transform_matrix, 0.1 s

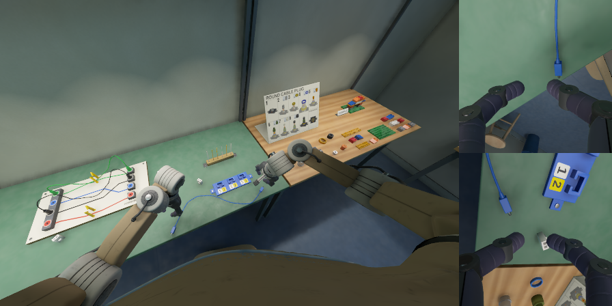R 423 -229 897, 33 -1 -94, 84 46 29, 23, tips 0 -20 146, 0 20 146. L 331 198 896, -6 31 -95, -51 -83 -23, 23, tips 0 20 146, 0 -19 146. Base. Camera 90 -14 1533, 62 -11 -78, -17 -99 0
right matrix: -0.430 0.839 0.334 0.423 0.889 0.458 -0.007 -0.229 -0.159 0.294 -0.942 0.897; gripper: 0.023; thumb: 0.000 -0.020 0.146; index: 0.000 0.020 0.146
left matrix: 0.857 -0.511 -0.062 0.331 -0.471 -0.827 0.308 0.198 -0.209 -0.235 -0.949 0.896; gripper: 0.023; thumb: 0.000 0.020 0.146; index: 0.000 -0.019 0.146
base: 0.000 0.000 0.000

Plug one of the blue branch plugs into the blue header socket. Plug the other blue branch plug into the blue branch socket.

right matrix: -0.513 0.810 0.285 0.404 0.826 0.556 -0.092 -0.232 -0.233 0.188 -0.954 0.867; thumb: 0.000 -0.020 0.145
left matrix: 0.847 -0.492 -0.200 0.303 -0.424 -0.854 0.301 0.197 -0.319 -0.170 -0.932 0.868
